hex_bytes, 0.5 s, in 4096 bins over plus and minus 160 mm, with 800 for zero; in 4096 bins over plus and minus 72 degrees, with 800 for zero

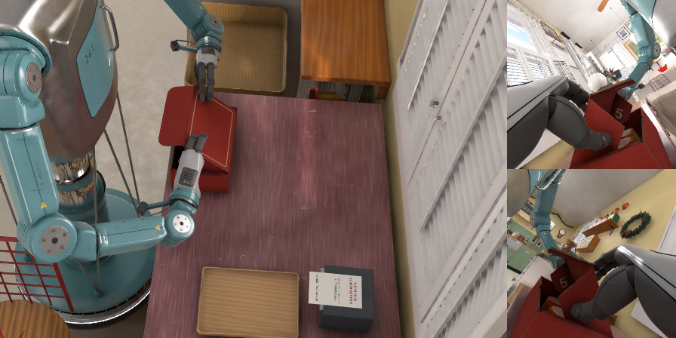R -58 1331 1003, 10 56 82, 23 -82 52, 57, tips 16 11 124, 22 83 125, 4 83 125. L -45 1332 1177, -3 56 -83, -15 82 55, 51, tips 15 -14 125, 21 -83 126, 4 -79 125. Base. Camera 2224, 5 81 59, 100 -6 0

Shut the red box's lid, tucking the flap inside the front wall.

7C789B67384678B8F626A7F47437FD7FB8AB8028028908007FF8007FA8008008007C180482A8017FF7F0801800800800800800800
